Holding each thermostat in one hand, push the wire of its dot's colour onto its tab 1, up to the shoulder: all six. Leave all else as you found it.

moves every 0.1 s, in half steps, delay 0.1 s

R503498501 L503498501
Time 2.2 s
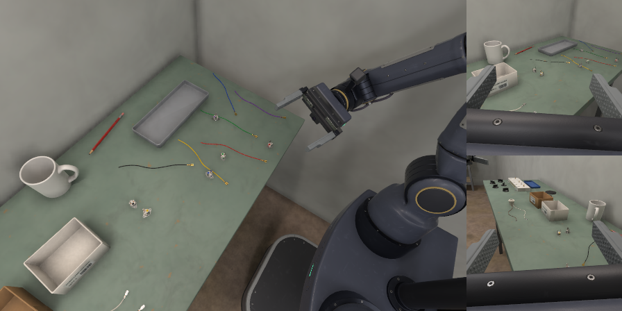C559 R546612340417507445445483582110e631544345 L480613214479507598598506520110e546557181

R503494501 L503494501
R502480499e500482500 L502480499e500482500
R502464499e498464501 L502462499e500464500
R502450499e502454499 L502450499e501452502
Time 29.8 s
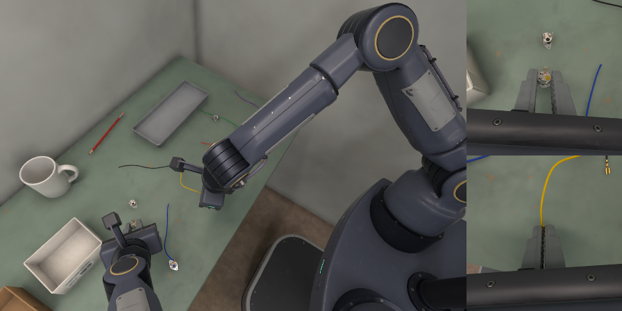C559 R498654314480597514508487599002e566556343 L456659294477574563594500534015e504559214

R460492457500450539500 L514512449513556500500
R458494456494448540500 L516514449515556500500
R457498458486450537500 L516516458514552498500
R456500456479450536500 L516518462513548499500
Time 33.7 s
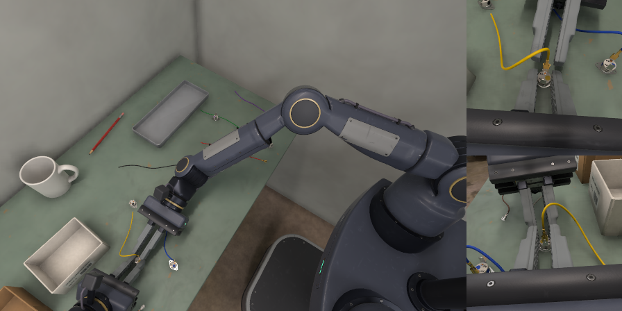C559 R460661278451527417414500551013e550598343 L460668277530563572592500461015e497584202

hold
hold
R503498501500500500487
hold
hold
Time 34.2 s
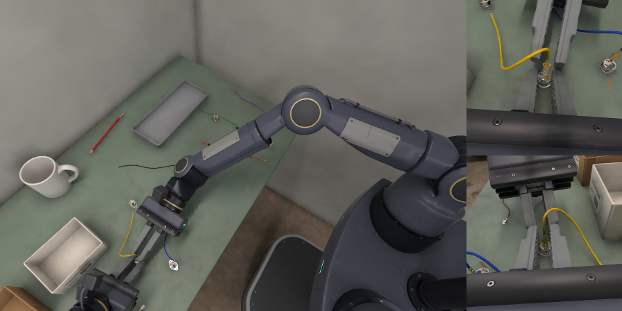C559 R460660277451527417414500551013e550598342 L460668277530563572592500461015e497584202

hold
R503500501
R503506501496500502500
R505516502495500503500
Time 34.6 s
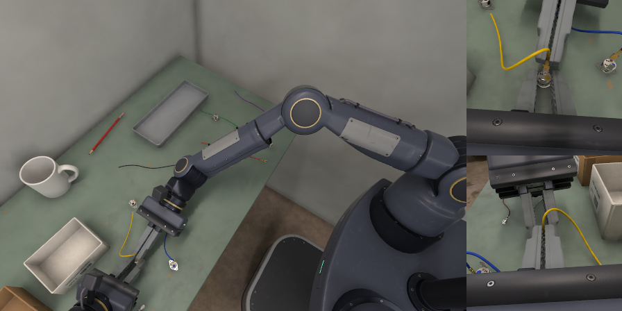C559 R460660277451527417414500551003e550598342 L460668277530563572592500461015e497584202

R507524501
R509534500
R509540500
R511544499
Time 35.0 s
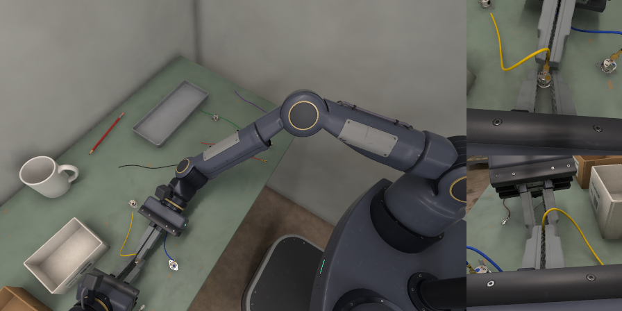C559 R460661277450522416414500551003e550602343 L460668277530563572592500461015e496584202

R511544499
R511548499
hold
hold
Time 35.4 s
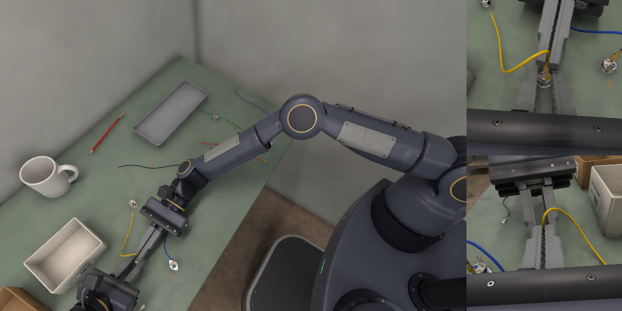C559 R460662278450519416414500551003e550605344 L460668277529563572592501461015e496584202

hold
R507530497
R504512498
R501500497
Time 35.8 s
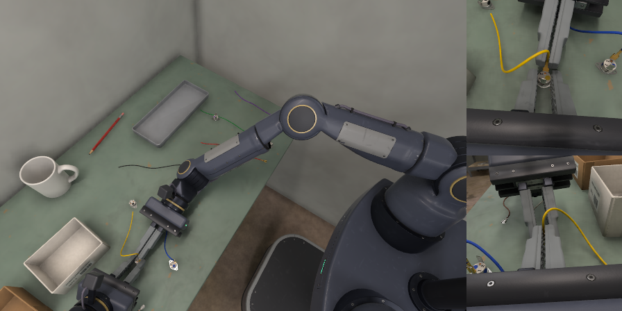C559 R460662278450519416414500551003e550604343 L460668277530563572592501461015e496585202

R502490499
R502488499
hold
hold
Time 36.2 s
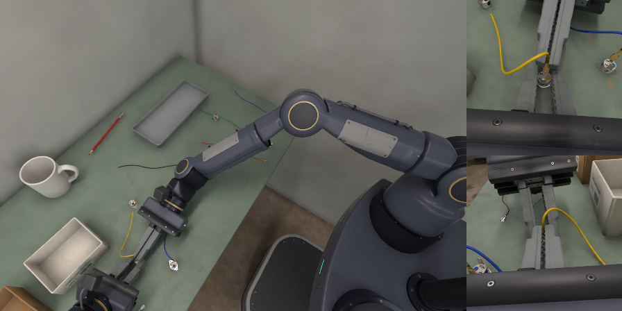C559 R460662277451526417414501551003e550600343 L460668277530563572592500461015e497585202

hold
hold
hold
R503496501
R503500501498500501512 L502506499496500502510
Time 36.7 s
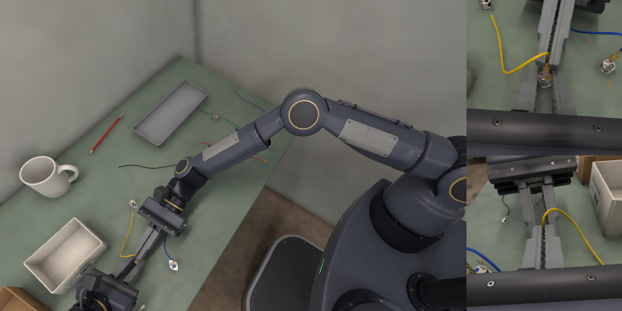C559 R460662277451526417414500551002e550600343 L460667277530563572592500461015e497584202

R503502501 L504506500496500502508
hold
hold
L503502501
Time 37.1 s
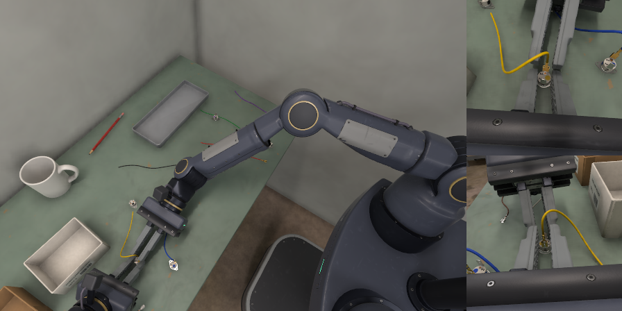C559 R460662277451525417414500551015e550600343 L460668277530563571592500461015e497584202

hold
hold
hold
hold
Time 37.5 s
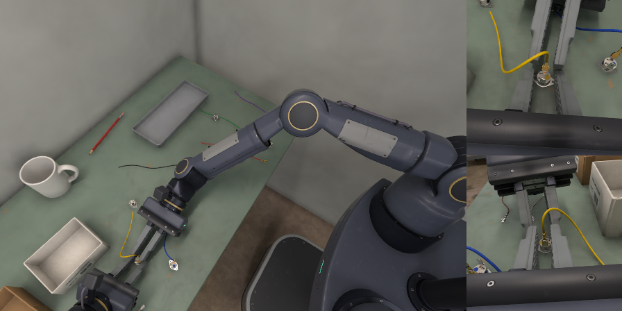C559 R460662277451525417414501551014e550600343 L460668277530564571592500461023e497584202

R512492517 L492490473
R523486536 L483478448
R532476551 L487454449495510504500
R536472560 L504434470491522509500
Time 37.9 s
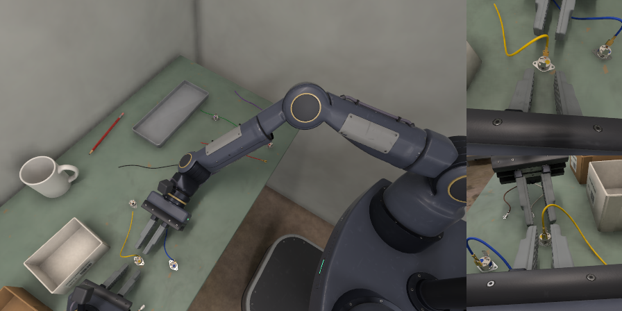C559 R463660282451525417414501551014e551598346 L457665269530564571592500461023e497583200

R533464571505504497500 L526436508487536519500
R528460580511510495510 L543446542487546530507
R521458580514512492500 L560456569491546533500
R516460583514510492500 L572458579495542533500e518442534
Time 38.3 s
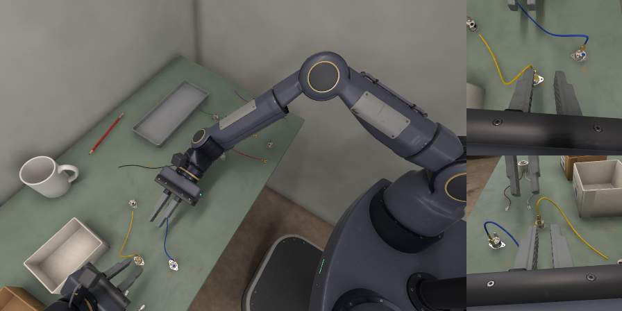C559 R469653297447530421417500555014e558587356 L463653273536575556577510437023e500571205

R512456583512510492500 L580464589499540531500
R511458581509510491500 L578472589502538528500
R510458584509510491500 L583476594500540524500
R510460584510508493500 L583482594498540521500
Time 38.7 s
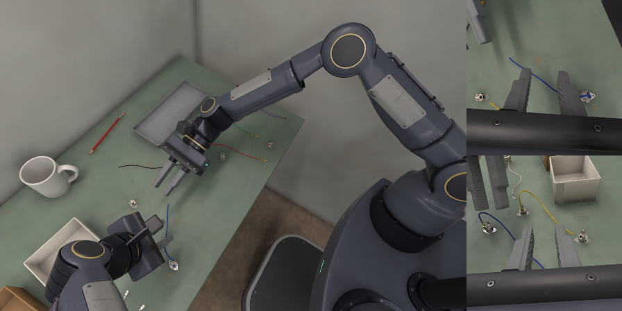C559 R471644315444540428421500561024e565573360 L479647292533583545552524418030e504559212

R509456586508508494500 L586486597498542519500
R508456584508508494500 L585492593497540517500e499494575
R509458582508508494500 L585498589494540516500e501500583
R509456582508508494500 L586500591492544517500e506504599
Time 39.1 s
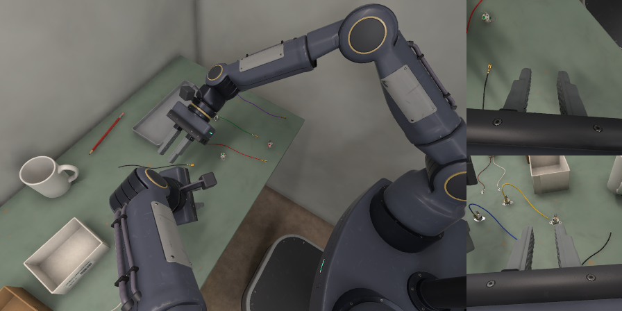C559 R473635333442548434425500566024e571565361 L497644312533588533521527406030e505555227

R511458585509510491500 L586504591490546516500
R510458584509510491500 L582508588488546517500
R509458582509510491500 L583512585489548518500
R509462577509510491500 L583516585489550520500
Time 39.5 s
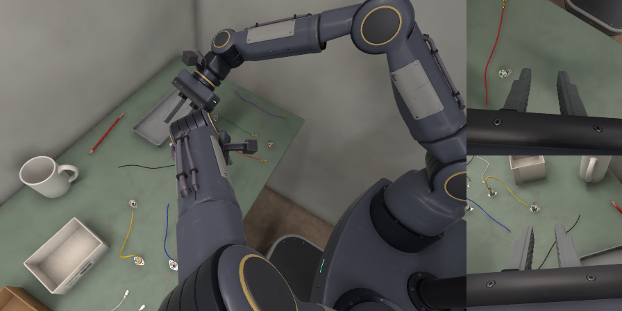C559 R474627351441555441430500571024e575559361 L514646331530594514485519403030e508556249

R506464561507508492500 L578520579490550522500
R506468546506506493500 L580522578493552523500e555532611
R505482524505504496500 L579526576495556522500e560538602
L575530571499558522500e562540592
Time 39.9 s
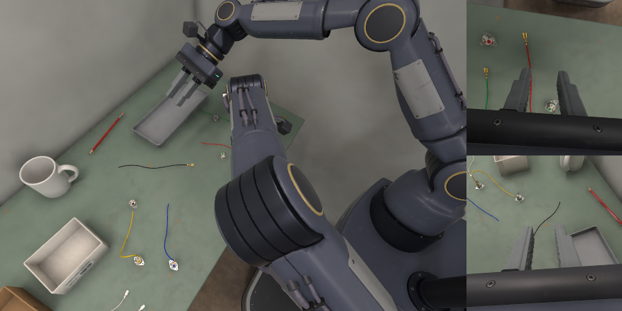C559 R476620364441561448434500575024e576557361 L531650348517599499447508415030e518561274

R501498497 L567532564505558520500
R501498497 L560534558508556518500
L544536544510546513500
L530536528508532507500
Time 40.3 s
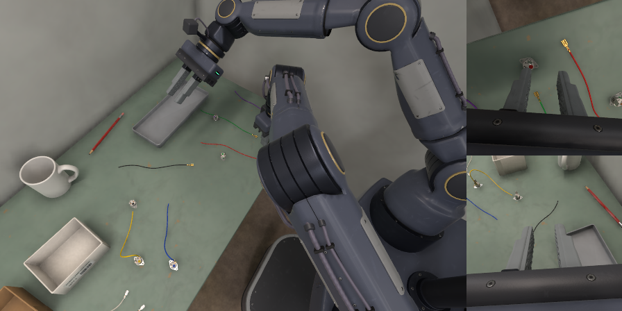C559 R476620364441561448434500575024e576557360 L545658362502600497417500444030e531568291

L517524512505518502500
hold
hold
hold
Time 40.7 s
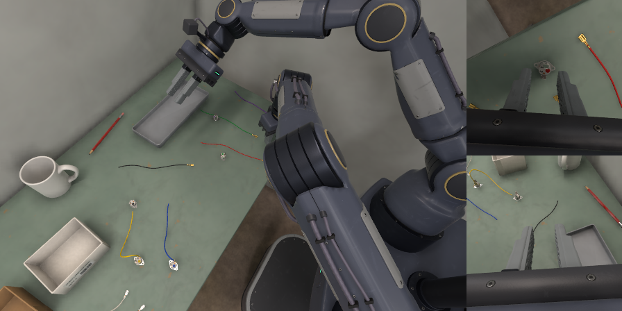C559 R476620364441561448434500575024e576557360 L548662365500600500411500454030e534571294

hold
hold
R500498496 L498498496
R499498494
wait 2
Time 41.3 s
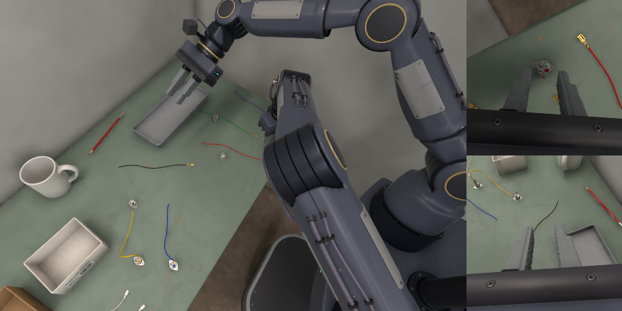C559 R475620364441561448434500575024e576557360 L547662365500600500411500454030e534571294

hold
L501510497501498502497
L501522497
L501530497
L501528497
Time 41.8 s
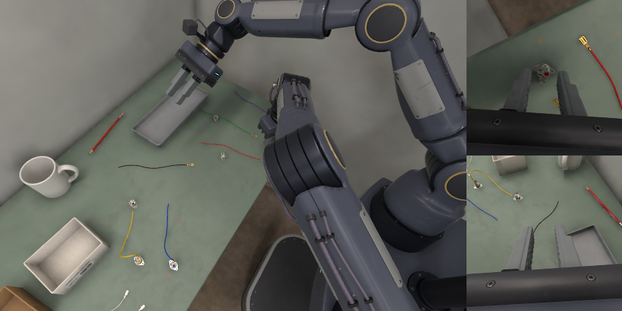C559 R475620364441561448434500575024e576557360 L548665365500600500412500453027e534572295

L501520497
L501512497
hold
hold
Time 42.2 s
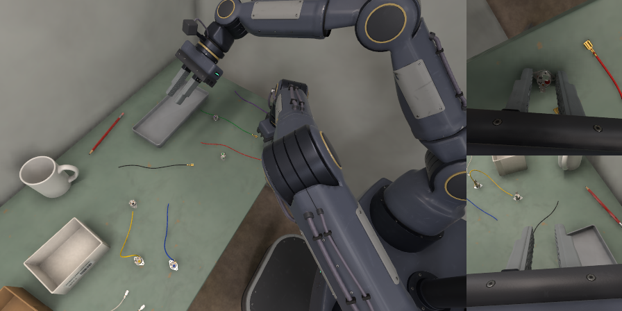C559 R475620364441561448434500575024e576557360 L548670365500600500412500453027e534575296

hold
L501498497500500500473
hold
hold
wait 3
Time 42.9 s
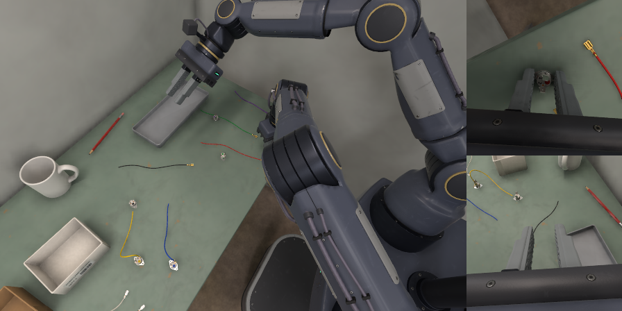C559 R475620364441561448434500575024e576557360 L548670365500600500412500453016e535575296

hold
hold
L497488493500498500500
L490468483500494500500
L483460473500480500500
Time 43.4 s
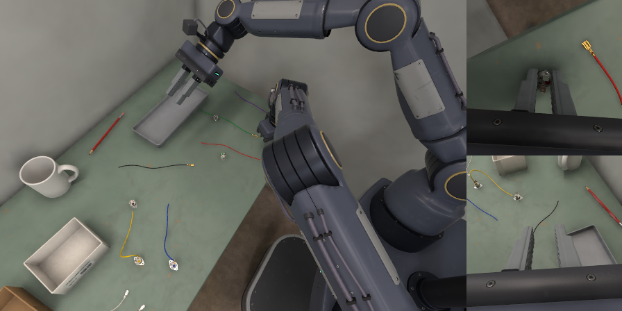C559 R475620364441561448434500575024e576557360 L547668364500600500412500452015e534574295

L480470465500460500500
L477482460500444500500e483470473
L474488457500438500500e482472471
L469490451500436500500
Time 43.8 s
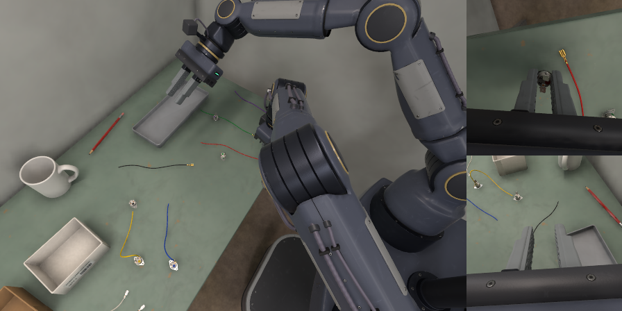C559 R475620364441561448434500575024e576557360 L542663357499600500432500427015e532567290

L464492442500436500500
R507500497502506499500 L460494432500436500500
R521506497505516497500 L459496429500436500500
R535510499511528499500 L456498428500436500500
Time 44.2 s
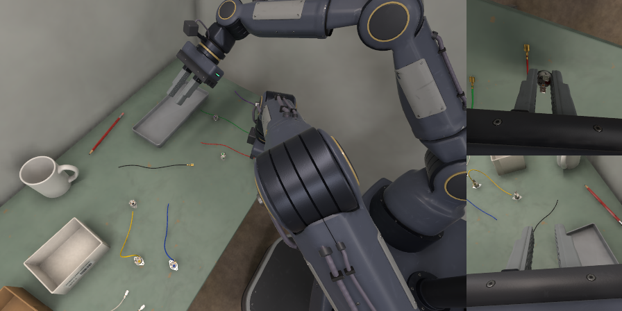C559 R476620364439562450437500577024e577556360 L534661345499600500472500404015e529558282

R547516501515540504500 L455500426500436500500
R560526501519546507500 L455502426500436500500e485474458
R573536502521544508500 L456502428498436501500e486478460
R580542501521538502500 L458502433498440501500
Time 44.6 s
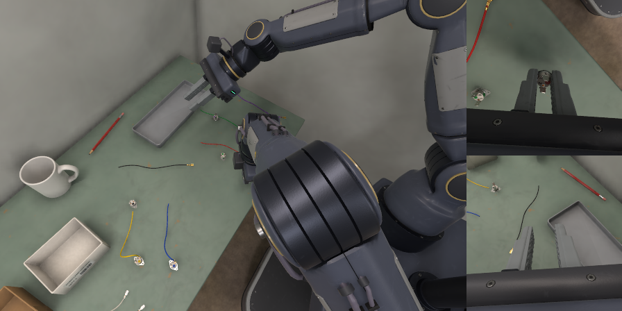C559 R487625364426564477461488591024e589543357 L525662329499600500520500402015e526551273

R578544497517532494500 L463504442500446500500
R576544494517532488500 L463506444500448500500
R582548491512534479500e527500516 L465508443500444500500
R585550488509536472500 L465508443500440500500
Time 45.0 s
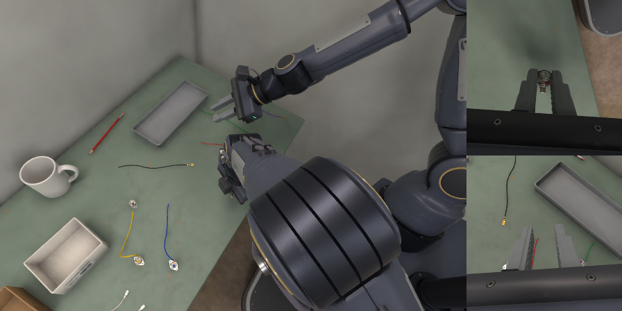C559 R503634364427569504484478596024e603540364 L516663317500600499557500418015e525547266

R577546485503532468500 L469512446500440500500
R561538485498528466500 L472514453500444500500
R551534487493524466500 L480516465500454500500
R548532485488522464500 L488516479500466500500
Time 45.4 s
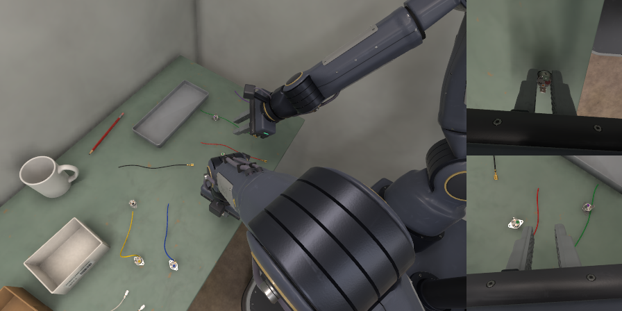C559 R518643361448583518500479598024e601536357 L510666307500600499586499449015e525545262

R553536482484524457500 L495518489500478500500
R555536477479524450500 L499516494498490501500
R554536473476522447500 L500510496
R553536471475522445500
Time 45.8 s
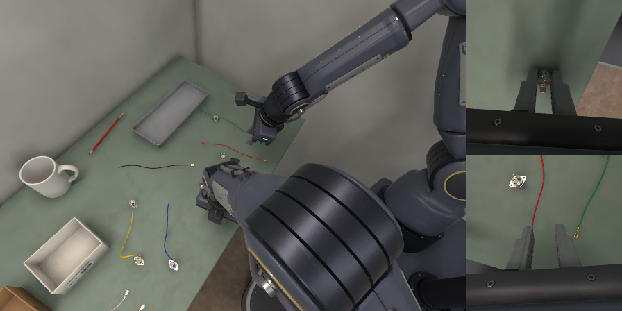C559 R529651357481597513512489599024e598539359 L508670305500600499592499461015e524546264

R548536471476520447500
R545534473478518448500
R535534480483514457500
R526532486489510467500 L499500498500500500511
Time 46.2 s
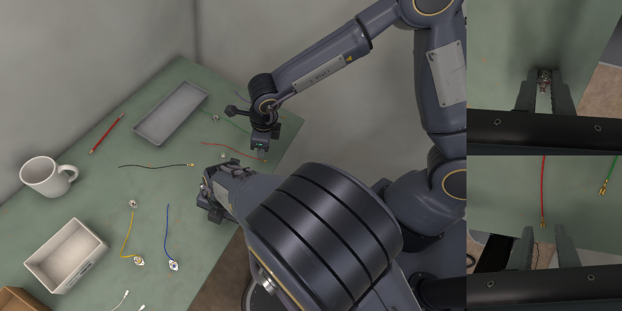C559 R539658352519598496523499597024e588549364 L508670305500600499592499461015e524546264

R516522492494506483500
hold
hold
R501498497500500500500
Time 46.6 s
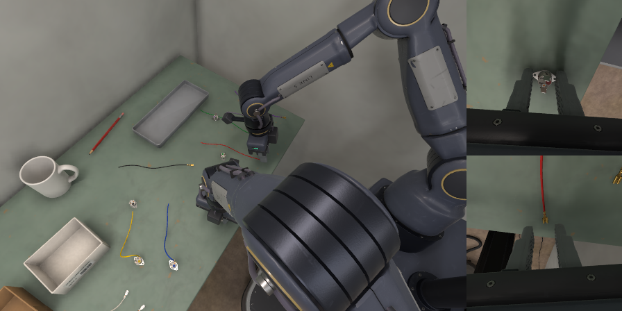C559 R541662350529595491527500596024e583556366 L508670305500600499592499461026e524546264

hold
hold
R502498499
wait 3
R502500499
hold
hold
R502498499
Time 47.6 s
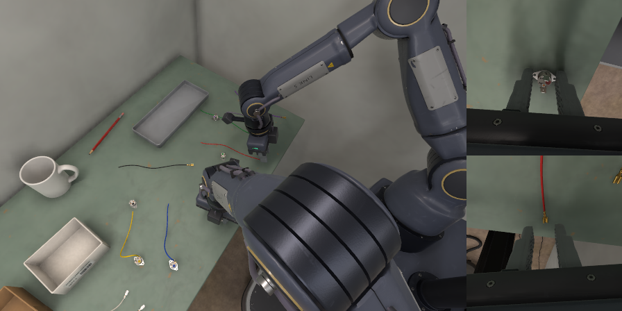C559 R541662350529595491527501596024e583556366 L508670305500600499592499461026e524546264

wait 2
R502510499502500499491
R503522501
R501530502 L502500499
R500528500
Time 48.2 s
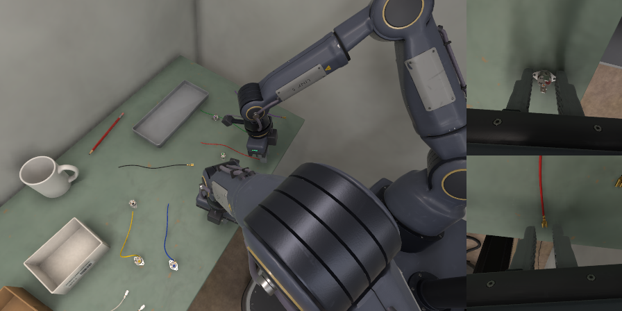C559 R542666351530595492527500596015e582557366 L508670305500600499592499461026e524546264

R502520499
R502512499
hold
hold
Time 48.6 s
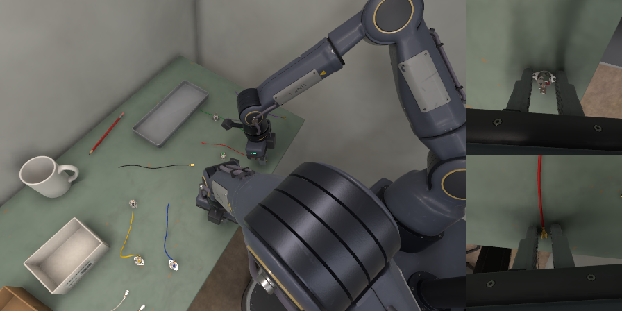C559 R541669351530595492527500596015e580560367 L508670305500600499592499461026e524546264

hold
R501502497500500500485
hold
hold
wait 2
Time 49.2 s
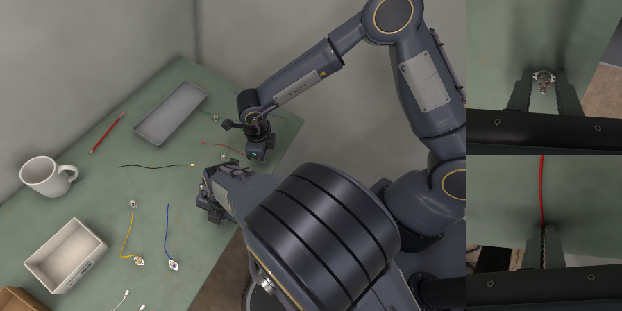C559 R541669351530595492527500596003e580560367 L508670305500600499592499461026e524546264

hold
R501488497501500502500 L502498499510500498500
R497464495502498504500 L502496499524500491500
R492452486503492516500 L504494498539500484500
R487460482505482535500 L503494497554500478500
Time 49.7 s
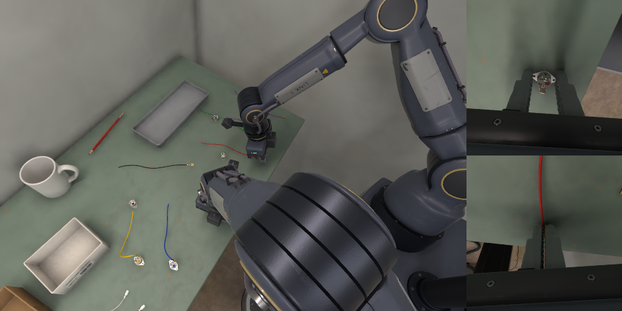C559 R541667351529596492526500596002e581558366 L508670305503600506592499461026e521546260

R486474478505474548500 L501494497559500475500e411554349
R482482475502470552500 L499494498561500474500e419580342
R477486469499468551500 L500494500558500478500
R473488464496466553500 L500494500554500479500
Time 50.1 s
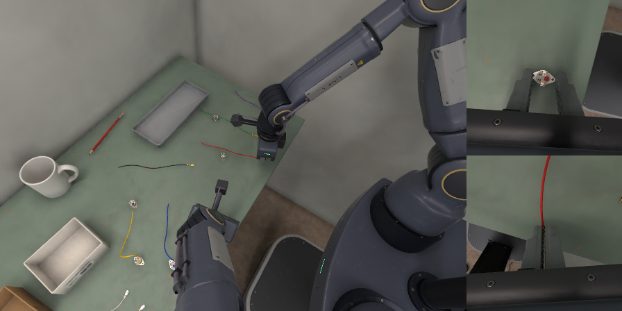C559 R538660346499600498510502600002e592547365 L509669305519588544592499461026e505555231

R470490459493464552500 L498494501544500482500
R467492458491464552500 L497494499534500487500
R467494458489462549500 L500496500521498493474
R470496454487462548500
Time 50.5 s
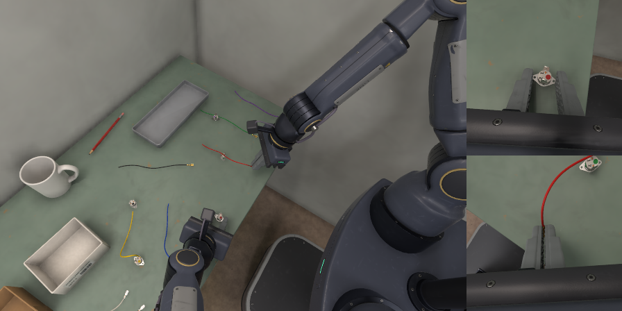C559 R531658338464593489482504598002e598543364 L508668304529567569592500461026e497578205

R471498456483462545500 L503498501504500498500
R469496452483460545500e464526508
R468498455481460544500e470552536
R466498454476458544500e468568545
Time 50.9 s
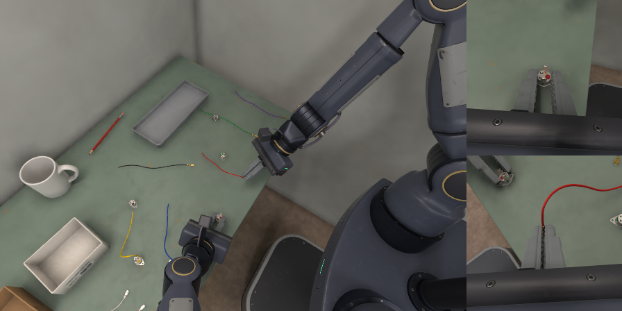C559 R524658329442575467454504588002e592545363 L508668304530563572592500461015e497581202

R467498451472456539500
R469500451470456536500
R470504448470456531500
R470506450470458525500
